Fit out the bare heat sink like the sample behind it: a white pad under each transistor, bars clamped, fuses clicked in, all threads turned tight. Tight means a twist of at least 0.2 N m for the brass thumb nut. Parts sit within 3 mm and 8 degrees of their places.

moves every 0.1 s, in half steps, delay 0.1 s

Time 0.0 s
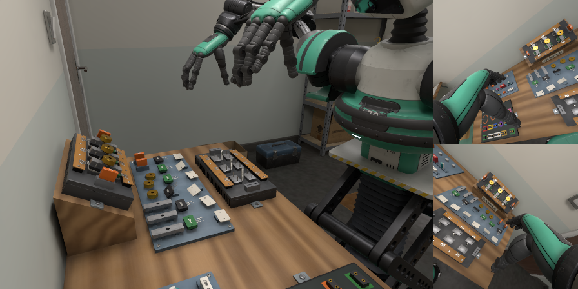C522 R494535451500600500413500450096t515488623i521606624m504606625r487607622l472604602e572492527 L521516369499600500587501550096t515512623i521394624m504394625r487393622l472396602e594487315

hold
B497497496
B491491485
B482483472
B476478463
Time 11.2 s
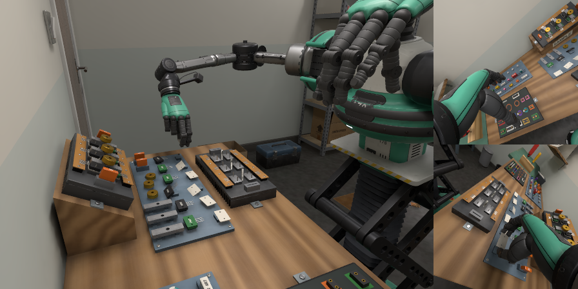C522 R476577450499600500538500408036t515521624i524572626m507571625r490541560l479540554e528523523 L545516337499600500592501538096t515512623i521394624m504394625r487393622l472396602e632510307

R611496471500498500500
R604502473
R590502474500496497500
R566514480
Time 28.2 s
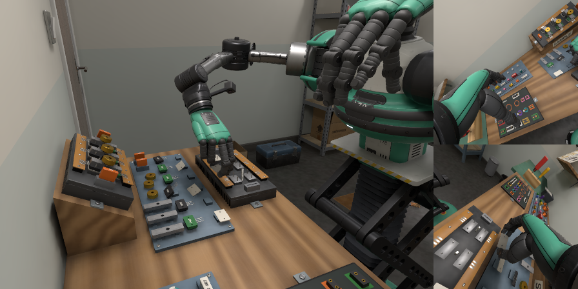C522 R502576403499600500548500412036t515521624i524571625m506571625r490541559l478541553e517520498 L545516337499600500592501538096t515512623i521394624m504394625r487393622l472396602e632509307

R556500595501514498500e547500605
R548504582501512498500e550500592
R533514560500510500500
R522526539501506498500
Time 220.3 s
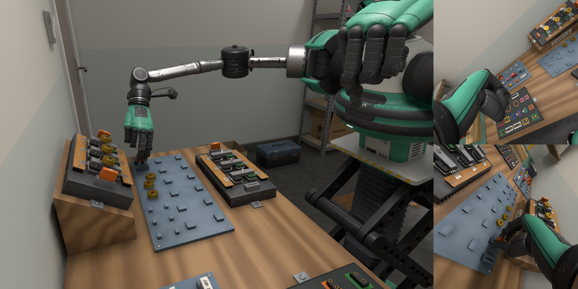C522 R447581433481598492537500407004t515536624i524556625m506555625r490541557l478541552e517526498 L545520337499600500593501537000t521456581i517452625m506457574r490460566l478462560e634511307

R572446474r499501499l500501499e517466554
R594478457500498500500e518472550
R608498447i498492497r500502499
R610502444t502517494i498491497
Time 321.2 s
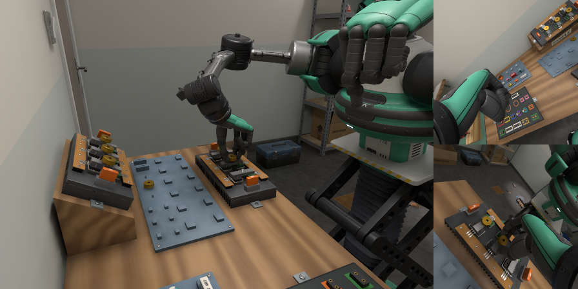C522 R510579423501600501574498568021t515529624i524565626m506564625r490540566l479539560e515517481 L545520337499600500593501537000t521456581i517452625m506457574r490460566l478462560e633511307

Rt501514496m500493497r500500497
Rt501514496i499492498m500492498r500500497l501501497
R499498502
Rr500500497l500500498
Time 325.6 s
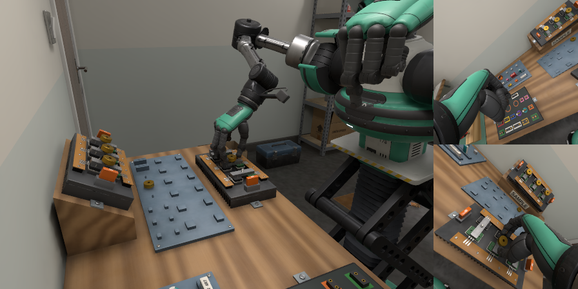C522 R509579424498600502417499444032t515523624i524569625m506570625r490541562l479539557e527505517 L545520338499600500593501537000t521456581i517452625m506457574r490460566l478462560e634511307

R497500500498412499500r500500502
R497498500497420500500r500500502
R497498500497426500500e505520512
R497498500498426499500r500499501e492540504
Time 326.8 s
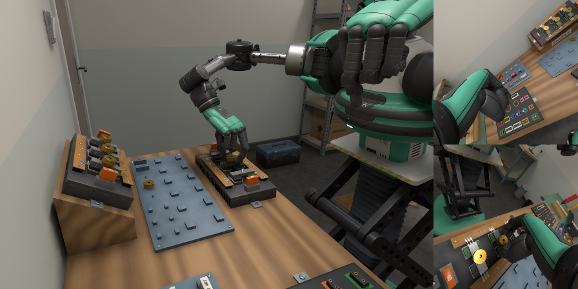C522 R509579423500600499589500454032t515523624i524569625m506570625r490540566l479539559e521522510 L545520337499600500593501537000t521456581i517452625m506457574r490460566l478462560e634511307

R500500500502376501500t500504500i500496500m500495500e477484394
R500500500503376503500
R500500500503390503500t500504500i500496500e493484421
R500500500503414503500t500503500i500497500m500497500e499470442
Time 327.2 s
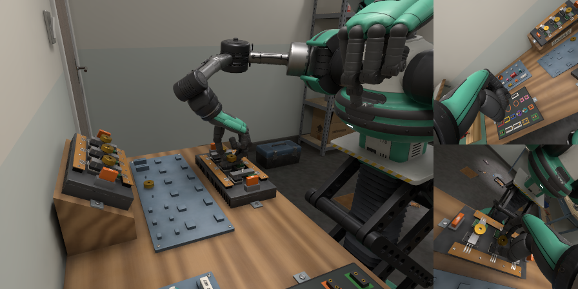C522 R510579423501600500592499539025t515526624i524566625m506566625r490540566l479539559e515520489 L545520337499600500593501537000t521456581i517452625m506457574r490460566l478462560e634511307

Rt500503500
R499500502502512501500t501500500i500499500m500499500
R497500503500562500500t501504499i499497499m500498499r500500499l500501499e502500535
R497500503500598500500t501507498i499496499m500497498r500500497l501500497
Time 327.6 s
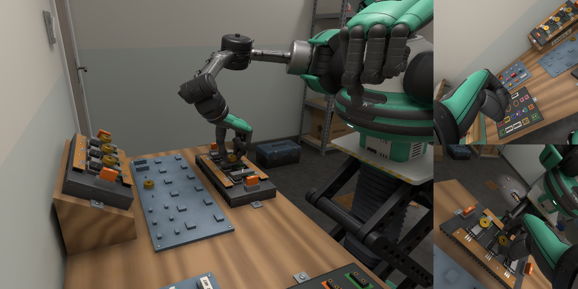C522 R510579423500600501585499553022t515528624i524565625m506565625r490540566l479539559e515517482 L545520337499600500593501537000t521456581i517452625m506457574r490460566l478462560e634510307

R499500502500616500500t501509498m500496498
R499500502500622500500t501509498i499495499m500495498r500500497l501500497
R499498502500624500500t501510497i499494498m500494498r500500497l500500497e528502607
R499498502499624502500t501511497i499493498m500493498
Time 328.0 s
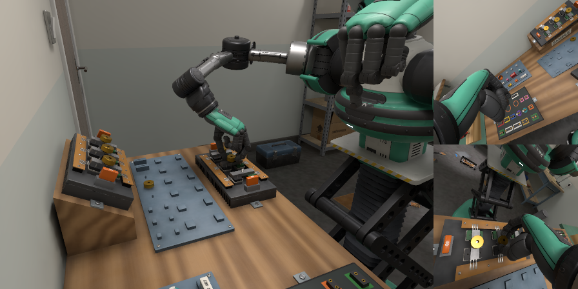C522 R509579423500600501597500475019t515531623i524564625m506564625r490540562l479539556e517519498 L545520338499600500593501537000t521456581i517452625m506457574r490460566l478462560e634511307

R499498502499624502500t501512497r500500497l500500498
R499498502499626502500r500500497l500501498e554488600
R500498500499616502500m499493497
R500498500497600500500r500501498
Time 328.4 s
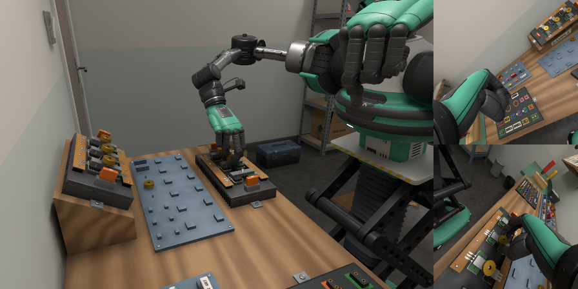C522 R509579424499600501541502409018t515531624i524564625m507564625r491540559l479540553e526518519 L545520337499600500593501537000t521456581i517452625m506457574r490460566l478462560e634511307

R498498499497586500500l500501499
R498498499499582502500t502514496i498491498m500491498e522486527
R500500500500580500500m500492498r499501499l500501499
R499500502500580500500e503512505 Le500500500
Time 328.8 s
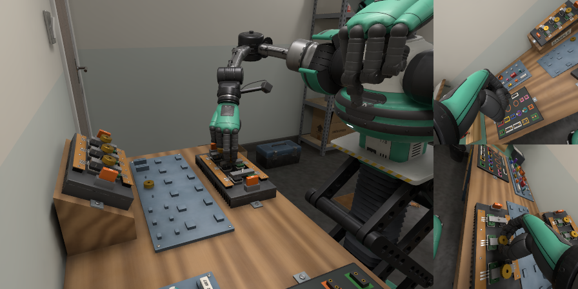C522 R509579424498600501479501402018t515531624i524564625m506563625r491541557l479541552e533515528 L545520338499600500593501537000t521456581i517452625m506457574r490460566l478462560e634511307

R499500502502584501500
R497500500500590503500t500512497i499493498m500494498r500501499l500501499
R497498500499594502500t500510497i499494498m500495498
R497500500499604502500t500509497m500496498r500502499
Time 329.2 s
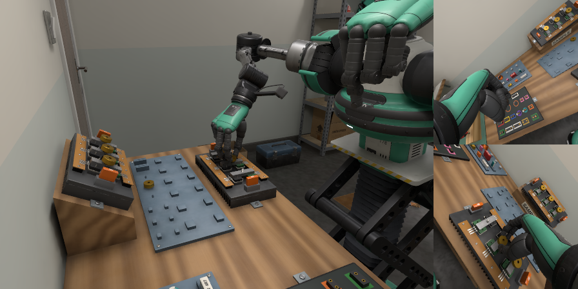C522 R509579424498600501421499439018t515530624i524563625m506562625r490542556l478542551e529516524 L545520337499600500593501537000t521456581i517452625m506457574r490460566l478462560e634511307

R498500499500616500500t500508498i499496499m500497499
R497500497500622500500e443486379
R498500499502624501500t500513497i499495499m500496499
R500500500503624500500t501514496e471470373
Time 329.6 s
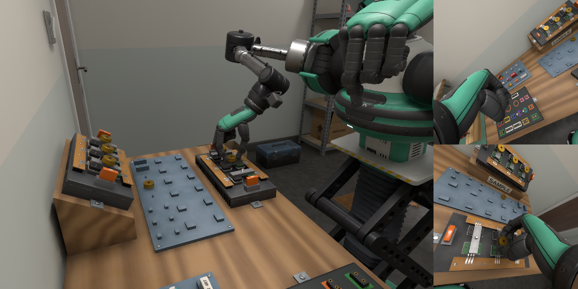C522 R509579423498600500400498508019t514528624i524562625m506562625r490543556l478542550e520515508 L545520337499600500593501537000t521456581i517452625m506457574r490460566l478462560e634510307

R500500500501622498500t502512497i499497499m500497499e492434376
R500500500503604500500t503509498i499498499e509424400 Le500500500
R500500500503580500500t503507498m500497499e515438426
R499498502501548498500m500497499l500500501
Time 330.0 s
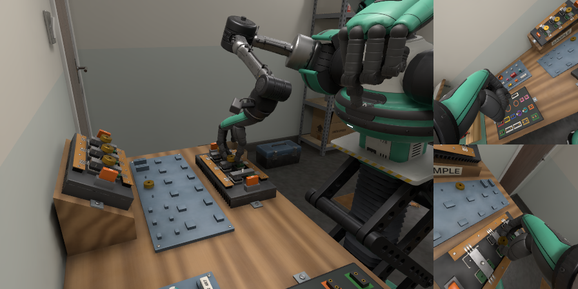C522 R509579423497600502435497576019t513529624i523563625m506563625r490543556l478542550e518505484 L545520337499600500593501537000t521456581i517452625m506457574r490460566l478462560e634510307

R499500502498520499500t503508498e506486484
R499500502498506499500t503511497i500495499m500495498
Rt503515496i499494498m500494497
R500500500501498498500t503513497i499495499m500495498
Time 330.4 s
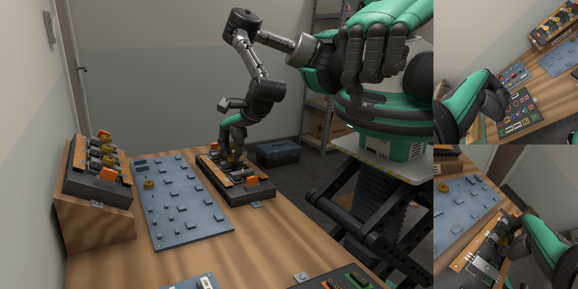C522 R509579423498600502447497585019t514529624i524563625m506563625r490543556l478542551e519500478 L545520338499600500593501537000t521456581i517452625m506457574r490460566l478462560e634510307

R500500500501482498500t501505499i499498500m500498500
R499500502498460499500t500499500i500501500m500501500
R499500502498430499500t500498500i500501500m500501500
R499500502500406500500t499498500i500502500m500502500e510482563
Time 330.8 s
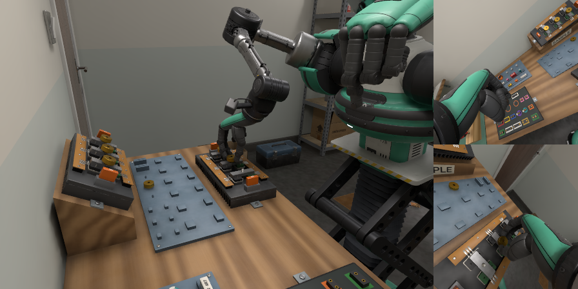C522 R509579423498600502431497573021t514528624i523564625m506563625r490543556l478542551e519499481 L545520337499600500593501537000t521456581i517452625m506457574r490460566l478462560e634510307

R500500503500392500500t499498500i500503500m500503500
R500500503500390500500t499497500i500504500m500504500e521490599
R502500501498388499500t500497500
R503498500498388499500e531540628
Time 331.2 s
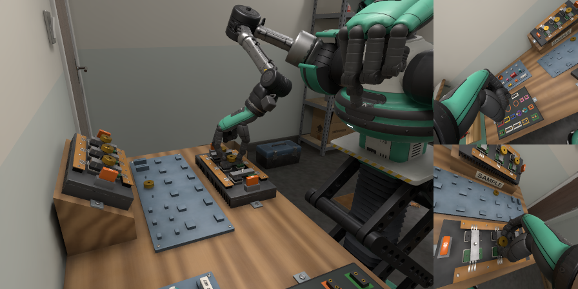C522 R509579423497600502400497505028t514524624i523567625m506567625r490543556l478542551e522497497 L545520337499600500593501537000t521456581i517452625m506457574r490460566l478462560e634510307

R502498501498388499500t501500500i500501500m500502500r500500503l500499501e537570630
R497500503499390502500i500501500m500502500r500498506l501497503
R497500503497400500500i500501500r500499504l501497504
R500498500498412499500i500501500r500498505l501499505
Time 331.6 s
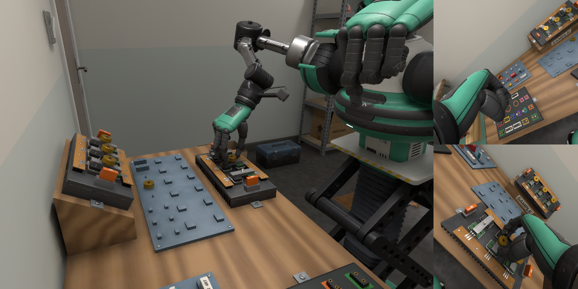C522 R509579424497600502427499432031t514524624i524569625m506570625r490542560l478540553e529507521 L545520338499600500593501537000t521456581i517452625m506457574r490460566l478462560e634511307

R500498500498418499500r500499504l501500504
R497500500498422499500r500498503l500500503
R496500499498426499500r500500502l500500502e495526503
R496498499498426499500r500500502l500500502e487540494 Le500500500
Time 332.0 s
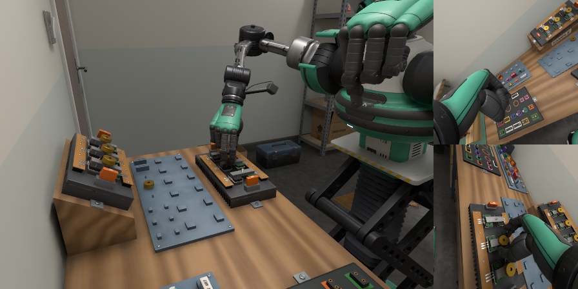C522 R509579424498600502477501403031t515524624i524570625m506570625r490540564l478539558e533510527 L545520337499600500593501537000t521456581i517452625m506457574r490460566l478462560e634510307

R499500502498418499500e479546482
R500498500498410499500e469544466
R501500498500402500500
R500500497500396500500m500499500
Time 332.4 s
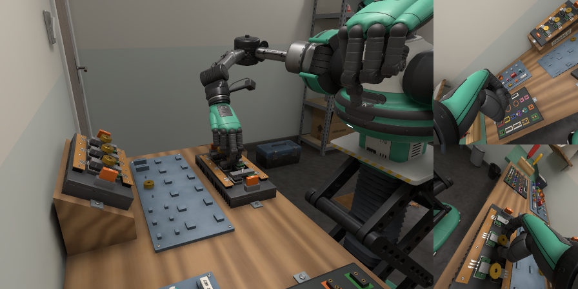C522 R509579424499600501536501407031t515524624i524570625m506570625r490541566l478539560e529519524 L545520338499600500593501537000t521456581i517452625m506457574r490460566l478462560e634510307

R500498497498390499500t500505500i500495500m500495500e454504414
R501500498500388500500
R501500498500402500500i500495500m500495500
R500500500500424500500t501500500i500499500m500499500e477500431
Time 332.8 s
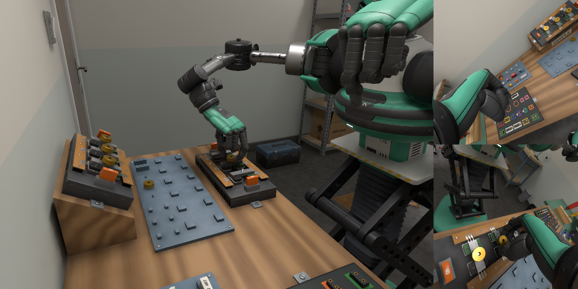C522 R509579423500600500591500459023t515528624i524566626m506566625r490541566l478539560e520521508 L545520337499600500593501537000t521456581i517452625m506457574r490460566l478462560e634510307

R499500502502466501500t501506499i500497499m500497499r500500499l501500499
R499500502502514501500t501513496i499494498m500494497r500500497l501500497
R499500502502560501500t501517495i499491497m500492497
R500500503502590501500t501515495r500500497l501500497e528494576
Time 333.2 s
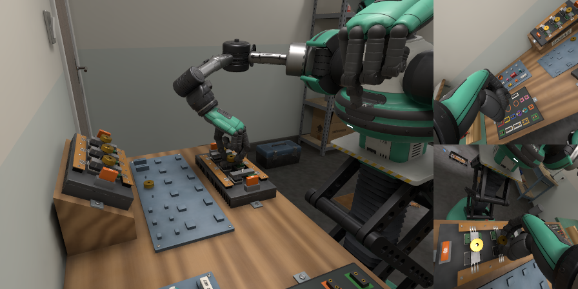C522 R509579423501600500596500471019t515530624i524564625m506563625r490541564l479539558e518521501 L545520337499600500593501537000t521456581i517452625m506457574r490460566l478462560e634510307

R500500503500604500500i499491498r500500497l501500497
R499498502499608502500t503514496m500492497
R499500502499606502500r500500497l500500498e548490582
R499500502499602502500r500500497l500500498
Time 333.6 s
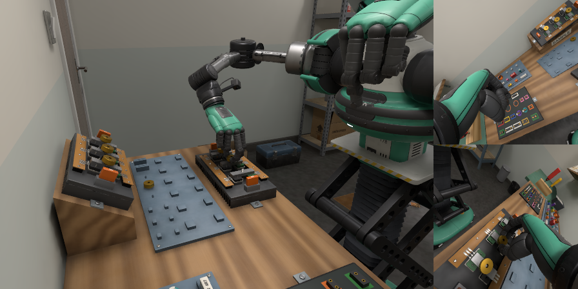C522 R509579424499600501551501414018t515531624i525564625m506563625r490540561l479539555e524521517 L545520337499600500593501537000t521456581i517452625m506457574r490460566l478462560e634510307

R499498502499598502500
R499498502499592502500m499493497r500501498l500501498
R500500503500586500500
R500500500500584500500t502513497m499494498r499501498
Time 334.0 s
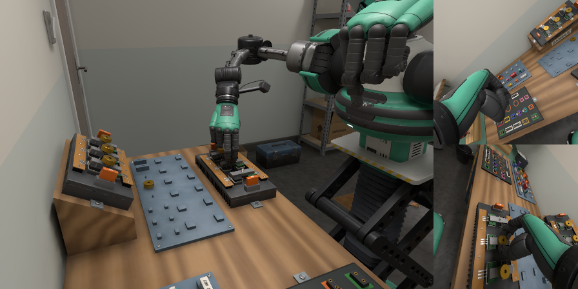C522 R509579424498600501484500401018t516531624i525564625m506563625r490541558l479540552e532519528 L545520337499600500593501537000t521456581i517452625m506457574r490460566l478462560e634510307

R500500500500584500500i498492497r499501499l500501499
R497498500499588502500t502512497m500495499
R497500500500596503500t502511497i498494498m500496498r500501499l500501499
R498500499500604503500t501510497r500501499e450484426
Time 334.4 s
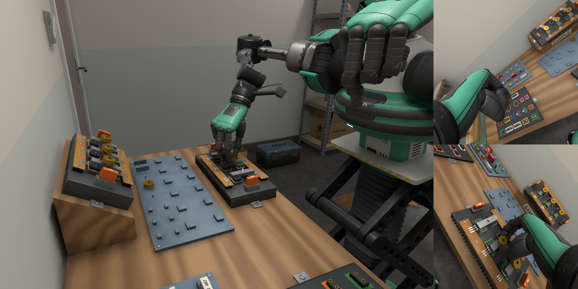C522 R509579424498600501430499429018t516530624i524564625m506562625r490542557l478541551e532518528 L545520337499600500593501537000t521456581i517452625m506457574r490460566l478462560e634510307

R497498497499610502500r500501499
R497498497500604500500t501511497m500497499
R498498499500584500500t502515496i499493498m500496499e463488414
R498498499502558501500t504517495
